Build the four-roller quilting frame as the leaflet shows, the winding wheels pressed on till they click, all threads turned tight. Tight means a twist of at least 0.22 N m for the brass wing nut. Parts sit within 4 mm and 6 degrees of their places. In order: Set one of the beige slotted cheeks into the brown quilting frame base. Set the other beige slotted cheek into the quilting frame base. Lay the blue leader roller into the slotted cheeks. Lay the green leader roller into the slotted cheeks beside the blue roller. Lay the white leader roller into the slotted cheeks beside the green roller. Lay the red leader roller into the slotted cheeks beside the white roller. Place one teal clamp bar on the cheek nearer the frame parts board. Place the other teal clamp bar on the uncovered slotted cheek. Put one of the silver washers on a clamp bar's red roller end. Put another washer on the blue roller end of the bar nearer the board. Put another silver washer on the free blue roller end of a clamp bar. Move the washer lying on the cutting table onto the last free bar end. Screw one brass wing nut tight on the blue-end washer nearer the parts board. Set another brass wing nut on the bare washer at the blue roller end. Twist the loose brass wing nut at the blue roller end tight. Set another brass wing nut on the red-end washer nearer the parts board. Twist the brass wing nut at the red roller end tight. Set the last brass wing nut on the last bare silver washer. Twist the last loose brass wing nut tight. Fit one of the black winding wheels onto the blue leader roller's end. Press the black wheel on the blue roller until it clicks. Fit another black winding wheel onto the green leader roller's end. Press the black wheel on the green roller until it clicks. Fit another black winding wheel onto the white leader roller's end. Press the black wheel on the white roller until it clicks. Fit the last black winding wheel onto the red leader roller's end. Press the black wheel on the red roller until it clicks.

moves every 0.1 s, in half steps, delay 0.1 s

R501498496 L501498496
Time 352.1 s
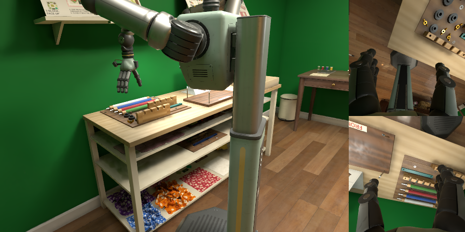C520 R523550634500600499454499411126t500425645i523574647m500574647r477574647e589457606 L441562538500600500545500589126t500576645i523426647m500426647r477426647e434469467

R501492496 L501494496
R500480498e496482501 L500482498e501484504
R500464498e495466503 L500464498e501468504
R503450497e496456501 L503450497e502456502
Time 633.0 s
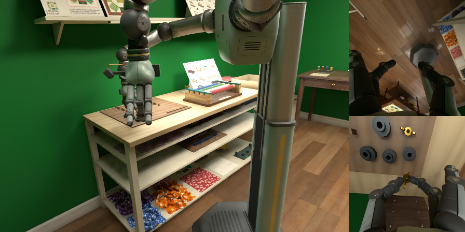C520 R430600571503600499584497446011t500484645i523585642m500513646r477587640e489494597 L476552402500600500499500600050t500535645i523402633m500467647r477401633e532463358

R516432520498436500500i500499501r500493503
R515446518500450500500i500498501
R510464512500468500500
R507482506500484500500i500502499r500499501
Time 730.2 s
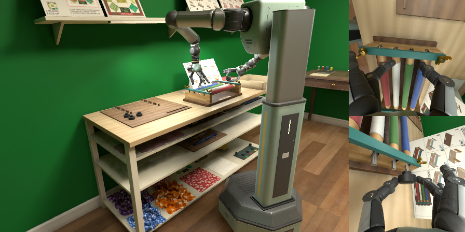C520 R618598745415551490452430552035t500474644i523578645m500527646r477578645e715518691 L538587666503600497432504573051t500535645i523398629m500467647r477399631e501479614

R488514508
R481526514502498500500
R477532520
R474530517502500498500
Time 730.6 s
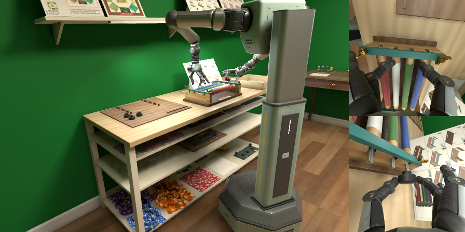C520 R615601747414551490452429552035t500474644i523578645m500527646r477578645e708520692 L538587666503600497432504573051t500535645i523398629m500467647r477399631e501479614

R477524509
R485514503
R492506498
hold
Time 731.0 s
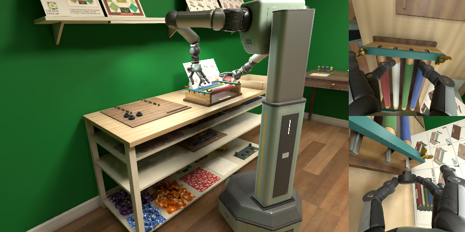C520 R610606750415551490451429551035t500474644i523578645m500526646r477578645e697524692 L538588666503600497432504573051t500535645i523398629m500467647r477399631e501479614

hold
hold
R499498496
R495498493
R492496490
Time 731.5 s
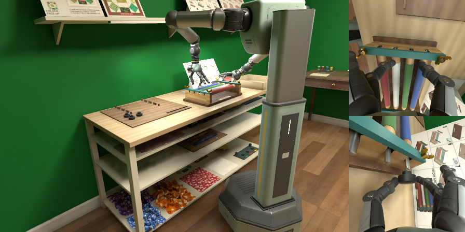C520 R610607750415551490451429551035t500474644i523578645m500526646r477578645e696524692 L538587666503600497432504573051t500535645i523398629m500467647r477399631e501479614

R494496489
R494498489
R494498490
R492498490
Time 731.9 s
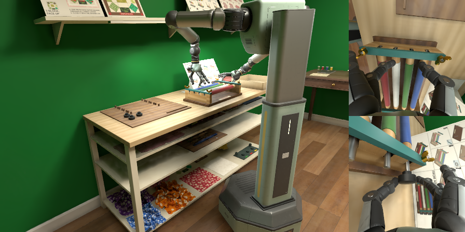C520 R608607748415551490451429551035t500474644i523578645m500527646r477578645e697524692 L538587666503600497432504573051t500535645i523398629m500467647r477399631e501479614

R494498490
R494498490
R494498490
R494498489
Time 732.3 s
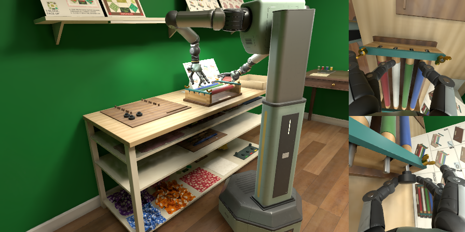C520 R606607747415551490451429551035t500474644i523578645m500527646r477578645e698524692 L538587666503600497432504573051t500535645i523398629m500467647r477399631e501479614

R494498490
R496498491
hold
hold
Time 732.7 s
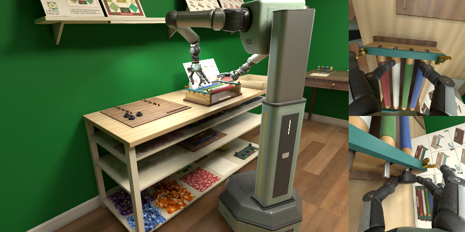C520 R605607745415551490451429551035t500474644i523578645m500527646r477578645e698525692 L538587666503600497432504573051t500535645i523398629m500467647r477399631e501479614

hold
Rt500509498m500484496 L498504498
Rt500499500m500499500 L496512499
Rm500501500 L494520501500502498500
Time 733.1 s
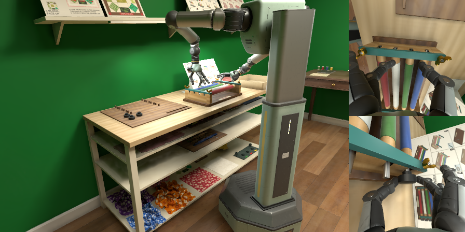C520 R605607745415551490451429551036t500473644i523578645m500527646r477578645e699525692 L538588666503600497432504573051t500535645i523398629m500467647r477399631e501479614

R499498496t500499500 L493526503
Rt500499500 L494528501
Rt500499500m500500499 L498526502
Rt500494500i500502499m500504500r500502499 L498520500
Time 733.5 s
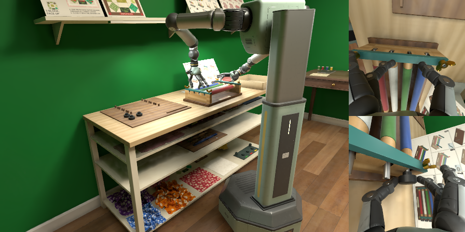C520 R605607745415551490451429551040t500472644i523578645m500529646r477578645e698525692 L536594667504600497432504574051t500535645i523398629m500467647r477399631e501482615

R502498498t500492500i500512494m500506500r500513493 L500514498
R511496506i500517491r500519489 L503510497
R519496516t500496500m500502500r500519488
R517488526i500513491r500512491 L503510497t500500501
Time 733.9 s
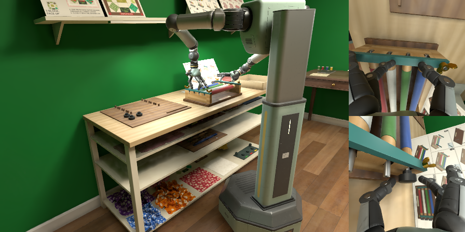C520 R606607746415551490451429551051t500465644i523590639m500534646r477591638e698525692 L536596667503600498432503574050t500535644i523398629m500467647r477399631e501484616

R507480532i500509493r500508494 Lt500500501
R488472526i500507494
R472472514i500504496 Lt500501502
R468478497i500502498r500502498
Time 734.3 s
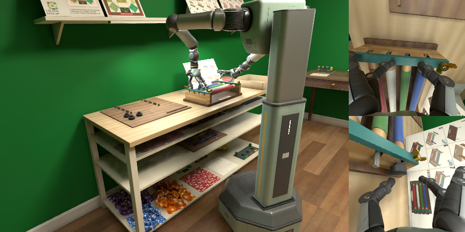C520 R606603752415551490451429551052t500465644i523600631m500534646r477601630e693523693 L536596667502600499432502573049t500534644i523398629m500467647r477399631e501484616

R474490486i500504497 Lt500502502
R476494478i500504496
R475496476t500502501
Ri500501499 Lt500503502
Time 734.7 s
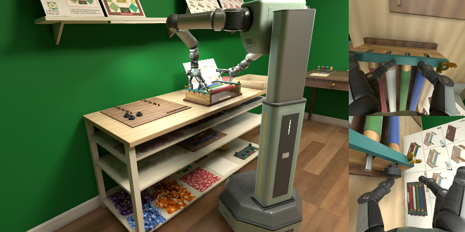C520 R603601752415553491451429550054t500462644i523602630m500534646r477602629e693521693 L536596667502600499432502573049t500534645i523398629m500467647r477399631e501484616

Rt500503501 Lt500503501
hold
Rt500504500
L501510494t500503501
R483496484494500507500 L501504494
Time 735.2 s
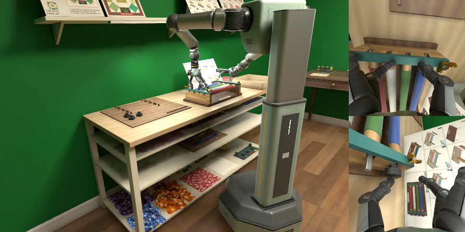C520 R603601752416553491450429549054t500463645i523603629m500534646r477603629e693521694 L536596667502600499432502573049t500534645i523398629m500467647r477399631e501484616

R492494490494502509500t500504501 L499494494t500503501
R505484503492504508500 L492476492497496495500
R522466513492504510500t500505501 L483456486498488498500t500501500
R537440510494506511500t500503500 L463454471500472500500t500499499
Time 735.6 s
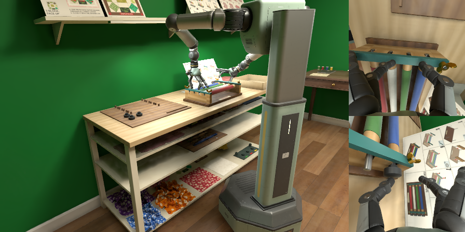C520 R604600753414550490452429551052t500464645i523602629m500534646r477603629e692521693 L535594667503600498431504573052t500537646i523398629m500467647r477399631e501483614

R544424493494506511500t500499499 L443466459500456500500t500498499e477484438
R544418469495506511500e612470494 L427480449500444500500e474496423
R541424443495504511500e617476479 L418492443500436502500e477508417
R541440423494504511500e612490465 L411502440498434502500
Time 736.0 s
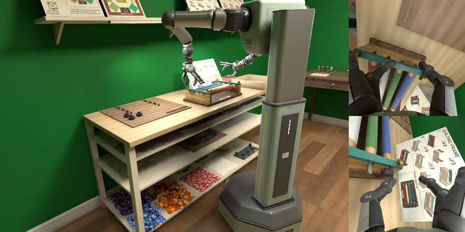C520 R611586752410544492460428557051t500466645i523602629m500534646r477603629e711516693 L524587659504600499413504548051t500535645i523398629m500467647r477399631e495480599

R544458411494504509500t500499500 L407506439500432502500
R550476401494504509500 L407512439500430502500
R551482397495502511500 L411516440500432502500
R553486397495502511500 L413520440500432500500
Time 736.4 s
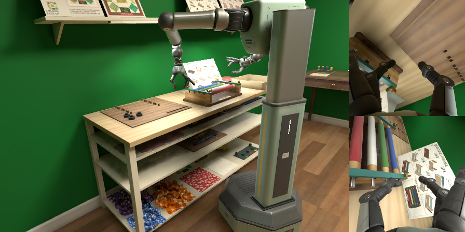C520 R621576734407537494467428561052t500465645i523602629m500534646r477603629e736514683 L504588646504600501400504499050t500535645i523398629m500467647r477399631e492483580

R553484397494502511500 L411522440500432502500
R550486401494502511500e568478441 L409524439500432502500
R544488409496502509500e554476450 L411522440500432502500
R533490432496502507500e539480461 L412522442500432502500
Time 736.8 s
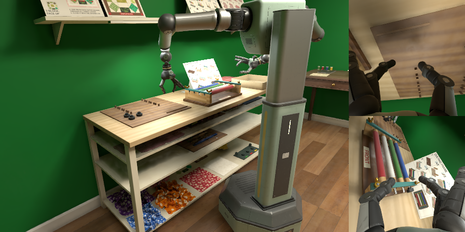C520 R632573712405530495474428565052t500465645i523602629m500534646r477603629e753511669 L484593633503600502414504450050t500535645i523398629m500467647r477399631e493487567

R525494452 L410522441500432502500
R513496476497500503500 L409522439498432502500
L412522442500434500500
L412522442500434500500
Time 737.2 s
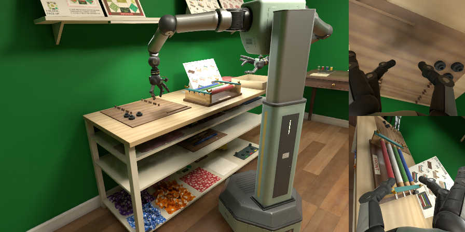C520 R638571701404527496477429567052t500465645i523602629m500534646r477603629e760508663 L465598620502600502450503414050t500535645i523398629m500467647r477399631e493489562

L412520442500432502500
L414520442498434502500
L425518449498442502500
R502500498 L443512461500456502500
